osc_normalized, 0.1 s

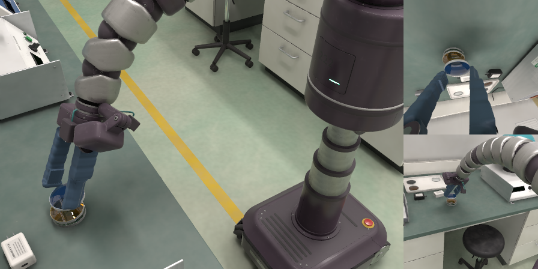R 863 40 85, 47 21 -86, -25 96 10, 67. Camera 891 604 705, -38 -65 -66, -86 51 0

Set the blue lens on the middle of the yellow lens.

[0.006, -0.009, -0.009, 0.001, -0.001, -0.005, 0.02]
